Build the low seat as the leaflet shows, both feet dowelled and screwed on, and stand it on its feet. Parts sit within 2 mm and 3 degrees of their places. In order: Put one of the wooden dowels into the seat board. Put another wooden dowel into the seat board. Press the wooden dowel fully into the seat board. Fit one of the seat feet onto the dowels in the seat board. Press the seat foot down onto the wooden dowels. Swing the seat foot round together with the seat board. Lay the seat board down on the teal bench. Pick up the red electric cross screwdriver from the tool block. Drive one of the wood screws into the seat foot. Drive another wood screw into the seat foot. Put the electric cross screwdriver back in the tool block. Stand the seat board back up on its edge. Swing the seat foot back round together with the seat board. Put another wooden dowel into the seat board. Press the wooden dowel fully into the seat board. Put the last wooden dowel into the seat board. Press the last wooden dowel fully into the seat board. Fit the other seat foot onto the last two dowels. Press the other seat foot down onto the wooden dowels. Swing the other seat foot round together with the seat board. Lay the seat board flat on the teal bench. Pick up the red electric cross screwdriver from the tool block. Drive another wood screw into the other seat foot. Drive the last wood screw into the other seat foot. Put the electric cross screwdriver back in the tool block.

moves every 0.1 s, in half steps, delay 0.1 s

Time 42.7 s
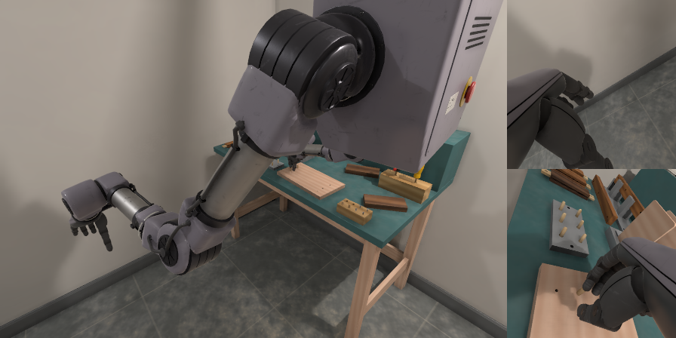C527 R542652544499600504486496599019t515529624i522561624m505564625r489540566l473537559e581584447 L379627397500600500569500428096t515512623i526395624m505394625r484394622l460398603e465580337

R502508486
R503488488i501514504
R506468495497502499500
R534454506497508499500i500503500
R567454511497518499500i499492498
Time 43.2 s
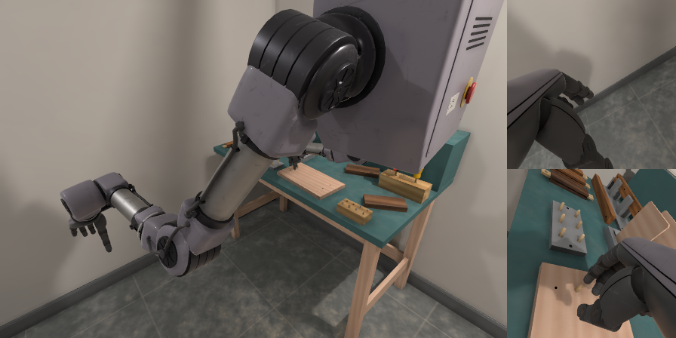C527 R543648542499600502487498599026t515529624i523575628m505564625r489540566l473537559e583585446 L378627396500600500569500428096t515512623i526395624m505394625r484394622l460398603e464580337

R592466508499524498500i499490498
R598474508500526500500i499493498
R601478509498526501500
R602478510498526501500i500499499
R603478510499526498500
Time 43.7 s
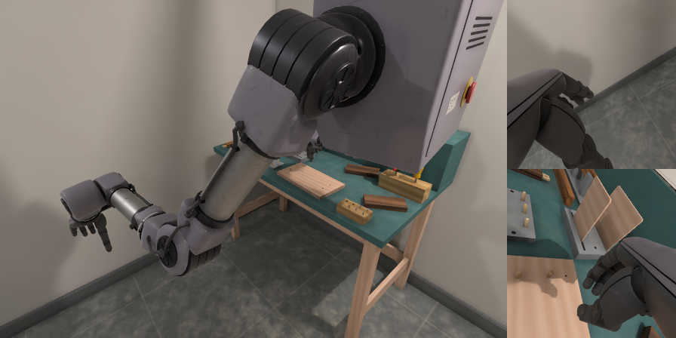C527 R567640545499600501508499600021t515529624i522565625m505564625r489540566l473537559e600584447 L378627396500600500569500428096t515512623i526395624m505394625r484394622l460398603e464580337

R603478508499526498500
R603478508500526500500
R601480509500526500500
R601480509500526500500
R602478510498528501500
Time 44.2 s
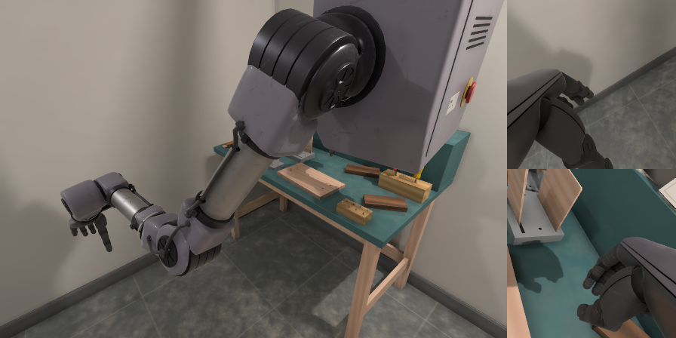C527 R593635547500600501531499595021t515529624i522565625m505564625r489540566l473537559e620578449 L379627396500600500569500428096t515512623i526395624m505394625r484394622l460398603e464580337

R603476510497528499500
R599478510499526498500
R584482505499522498500
R563488504500516500500
R532492503500508500500
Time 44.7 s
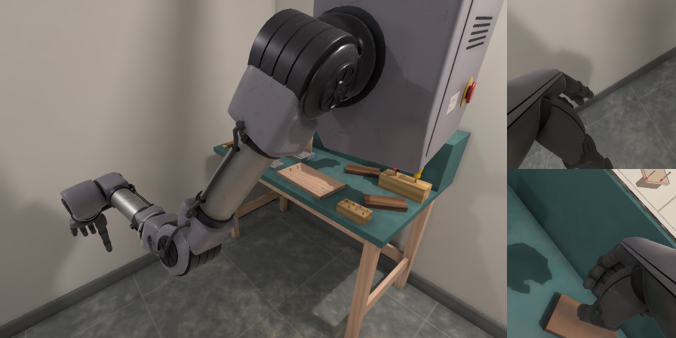C527 R617629549500600500551500586021t515529624i522565625m505564625r489540566l473537559e637566452 L379627396500600500569500428096t515512623i526395624m505394625r484394622l460398603e464580337

R512498501
hold
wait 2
Rt500496501i500506502m500497498
Rt500484502i502519503m500485486
Rt500469501i503532501m500479468
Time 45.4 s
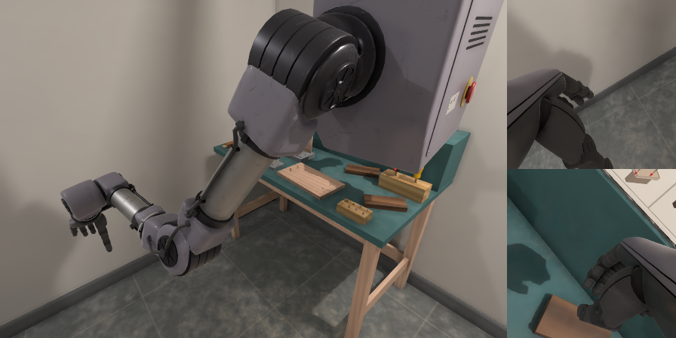C527 R620629549500600500553500585021t515528625i522566625m505564625r489540566l473537559e639564453 L378627396500600500569500428096t515512623i526395624m505394625r484394622l460398603e465580337

Rt500465498i503533498m500486460
Rt500473497m500494465
Rm500500481
Rm500499492
Rm500500497
